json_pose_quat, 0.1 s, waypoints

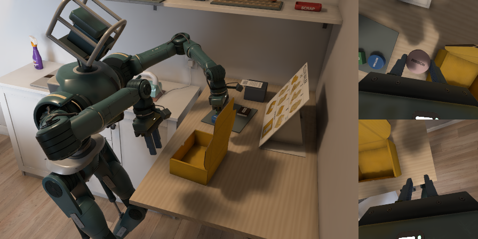R 366 -169 1097, 26 -2 -97, -8 -100 0, 30. L 524 225 1022, 25 0 -97, -2 -100 0, 56. Base. Camera 692 -993 1726, -25 83 -51, 95 30 3
{"right": {"position": [0.366, -0.169, 1.097], "rotation": [0.006, 0.991, -0.037, 0.132], "gripper": 0.030}, "left": {"position": [0.524, 0.225, 1.022], "rotation": [0.001, -0.992, 0.010, -0.124], "gripper": 0.056}, "base": [0.000, 0.000, 0.000]}

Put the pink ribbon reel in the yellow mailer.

{"right": {"position": [0.365, -0.169, 1.097], "rotation": [0.005, 0.990, -0.036, 0.133]}, "left": {"position": [0.511, 0.130, 1.023], "rotation": [-0.001, -0.992, 0.013, -0.126], "gripper": 0.052}, "base": [0.000, -0.001, 0.000]}
